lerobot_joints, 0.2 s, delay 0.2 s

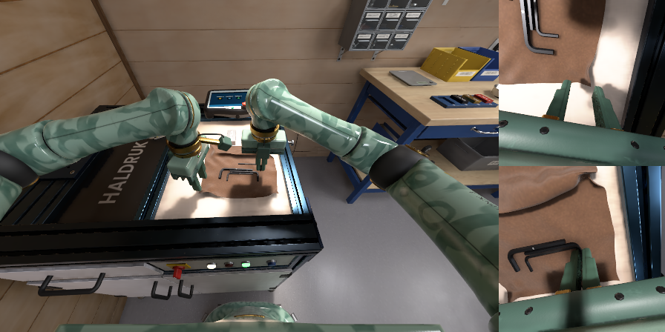R joints 79 13 -67 89 120 -135 121, 497 -35 945, 0 1 -100, -4 -100 -1, 4. L joints 88 37 -78 115 125 -121 18, 433 137 956, 0 0 -100, -98 18 0, 33. Torso joints 295. Base. Head 0 49. Camera 162 0 1328, 66 0 -75, 0 -100 0
{"right_j1.pos": 79.4, "right_j2.pos": 13.3, "right_j3.pos": -67.3, "right_j4.pos": 89.2, "right_j5.pos": 120.3, "right_j6.pos": -134.8, "right_j7.pos": 121.4, "right_grip.pos": 4, "left_j1.pos": 87.5, "left_j2.pos": 37.3, "left_j3.pos": -78.2, "left_j4.pos": 115.2, "left_j5.pos": 125.2, "left_j6.pos": -121.4, "left_j7.pos": 18.0, "left_grip.pos": 30, "t1.pos": 295.1, "forward.pos": 0.0, "left.pos": 0.0, "turn_left.pos": 0.0, "pan.pos": 0.0, "tilt.pos": 48.7}

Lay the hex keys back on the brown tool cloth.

{"right_j1.pos": 78.3, "right_j2.pos": 11.6, "right_j3.pos": -69.5, "right_j4.pos": 91.4, "right_j5.pos": 118.7, "right_j6.pos": -132.9, "right_j7.pos": 124.3, "right_grip.pos": 6, "left_j1.pos": 88.8, "left_j2.pos": 38.6, "left_j3.pos": -79.9, "left_j4.pos": 116.5, "left_j5.pos": 125.0, "left_j6.pos": -119.5, "left_j7.pos": 25.5, "left_grip.pos": 30, "t1.pos": 295.0, "forward.pos": 0.2, "left.pos": 0.0, "turn_left.pos": 0.0, "pan.pos": 0.1, "tilt.pos": 48.7}
